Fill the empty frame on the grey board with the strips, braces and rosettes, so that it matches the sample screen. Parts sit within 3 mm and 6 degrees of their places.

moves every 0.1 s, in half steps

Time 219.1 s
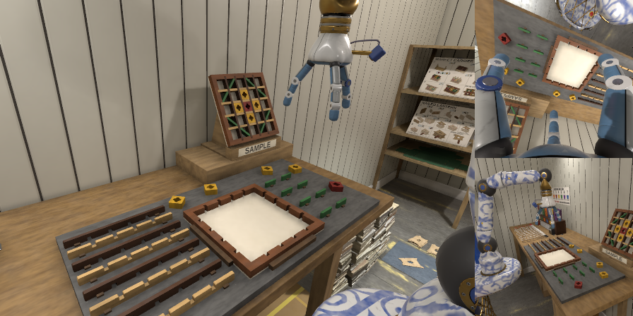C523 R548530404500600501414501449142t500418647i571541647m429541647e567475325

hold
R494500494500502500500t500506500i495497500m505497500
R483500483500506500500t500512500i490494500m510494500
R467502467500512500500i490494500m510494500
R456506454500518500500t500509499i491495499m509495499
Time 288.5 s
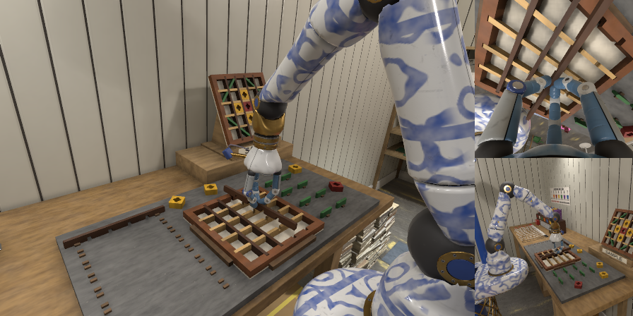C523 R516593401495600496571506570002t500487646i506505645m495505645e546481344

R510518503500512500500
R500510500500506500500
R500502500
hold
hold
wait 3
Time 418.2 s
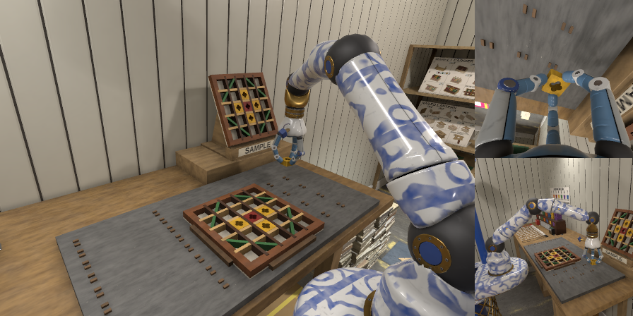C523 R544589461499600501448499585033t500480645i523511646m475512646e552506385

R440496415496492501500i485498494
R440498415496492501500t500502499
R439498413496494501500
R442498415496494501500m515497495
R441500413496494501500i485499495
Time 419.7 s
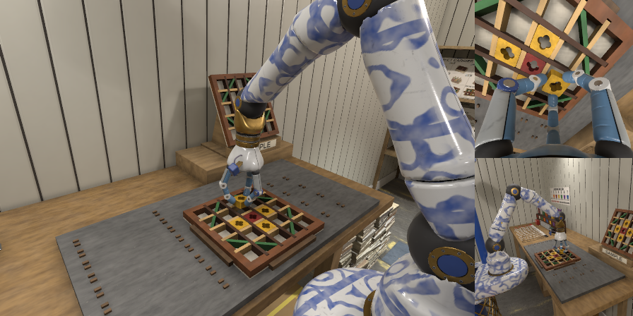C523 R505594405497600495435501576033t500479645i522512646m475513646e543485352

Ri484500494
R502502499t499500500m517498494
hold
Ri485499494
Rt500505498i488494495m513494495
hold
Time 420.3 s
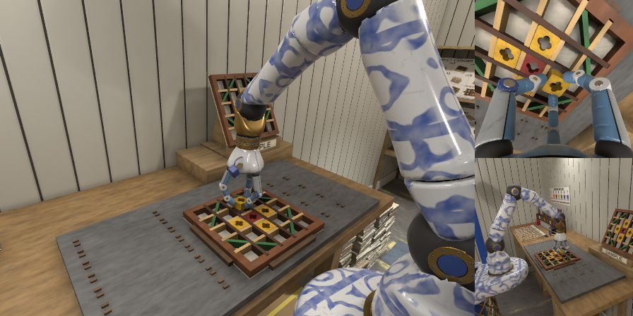C523 R505595405496600495435501576033t500479645i522512646m475513646e543485352

hold
R501506497501498502500t500504498
R503512497501496504500i487496495
R502508499
R499504503
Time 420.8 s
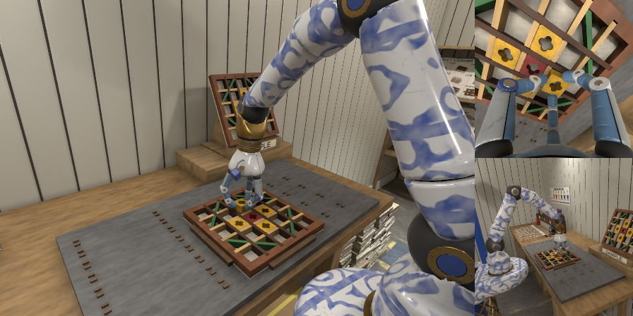C523 R506596405495600495433500575033t500480644i523511646m475512645e543485353

R498504501511500500500m514496495
R501504496519500500500
R500502494515500499500
R499504498i486497495
hold
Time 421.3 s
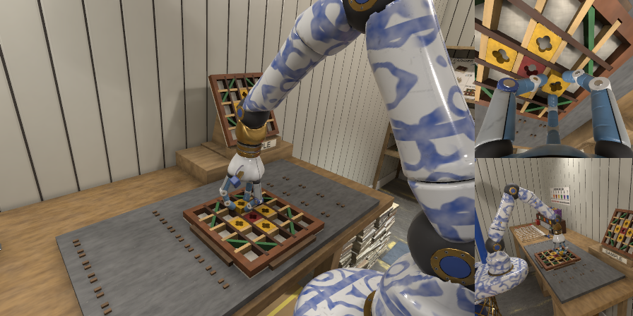C523 R505597404495600505433493574033t500480644i523511645m475512645e544484349

R502502499
hold
hold
R500500500t500503499i489497496m511497497
Rt500501500i496499499m504499499
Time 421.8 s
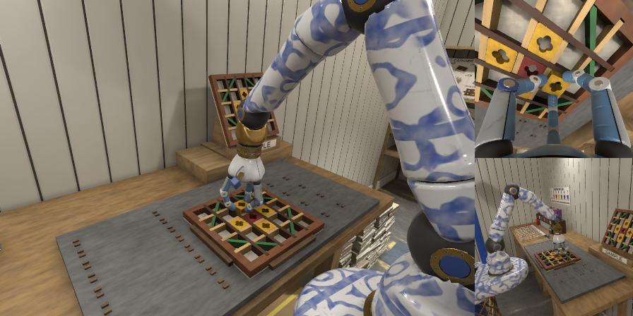C523 R506598404495600505433493574033t500480644i523511646m475512646e543484349

Rt500499500i501500500m499500500
Rt500499500i501501500m499501500
Rt500498500i501501500m499501500
Rt500497500i502501500m498501500
Rt500493501i504503500m496503500
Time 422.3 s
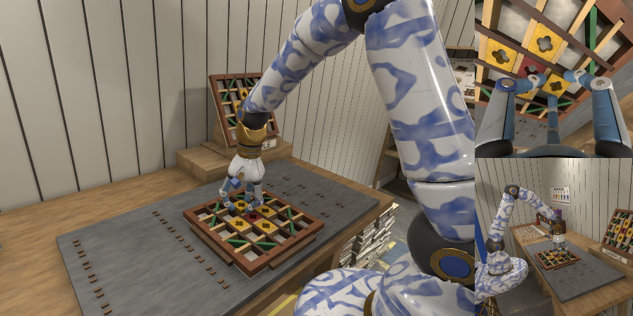C523 R506598404495600505433493574038t500478644i525512646m472513646e543484349

Rt500492501i504504500m496504500
Rt500492501m498503500
Rt500494501m501501500
R500498500
R500484500t500497501
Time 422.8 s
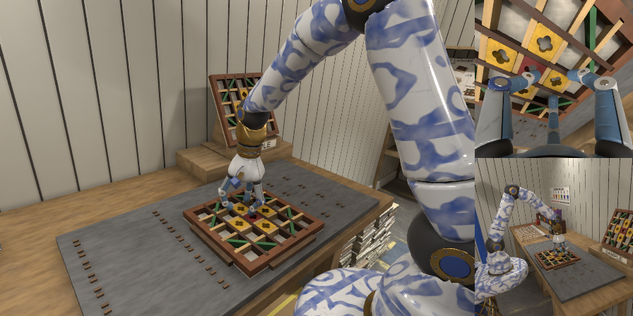C523 R506598404495600505433493574050t500467646i529516646m470516646e544484349

R500466500i500501501
R501446497
R503428497
R506424492
R512428485
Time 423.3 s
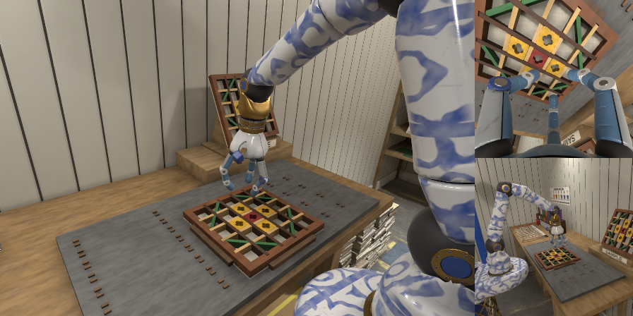C523 R507580403495600505433493574051t500466646i529517647m471516646e550479343

R519442476
R527454467
R533472461
R535488456
R534498458
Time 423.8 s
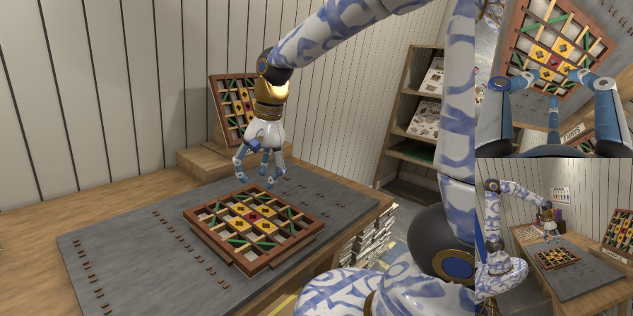C523 R515572393495600505433492574051t500466646i529517647m471516646e562475333

R530500464
R519500476
R512500485
R506500492
hold
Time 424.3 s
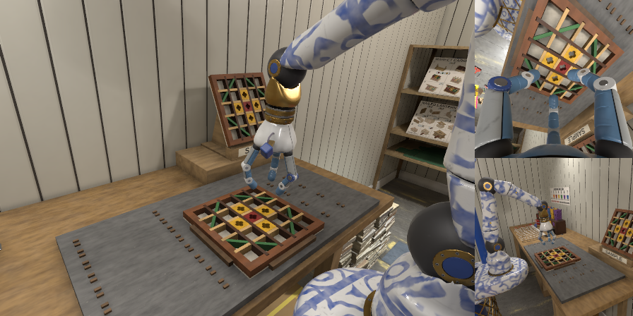C523 R519572388495600505433493574051t500466646i529517647m471516646e568474328

hold
hold
hold
hold
hold
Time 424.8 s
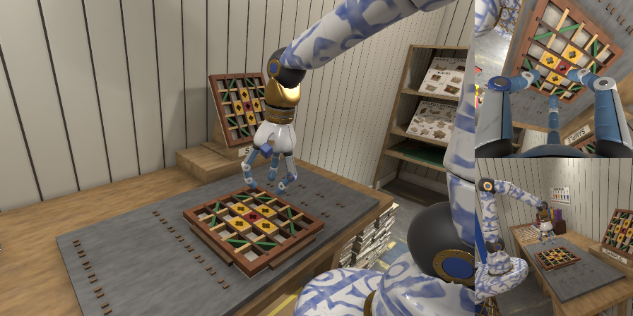C523 R519572388495600505433493574051t500466646i529517647m471516646e568474328

hold
hold
hold
hold
hold
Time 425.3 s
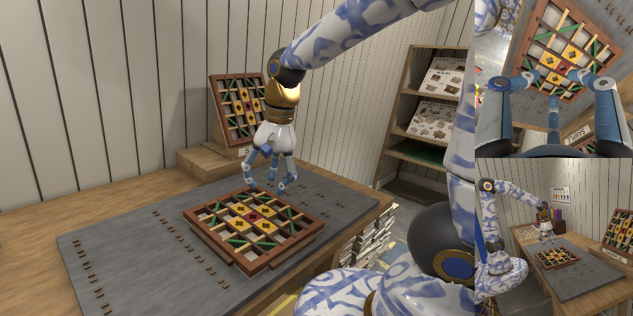C523 R519572388495600505433493574051t500466646i529517647m471516646e568474328

done
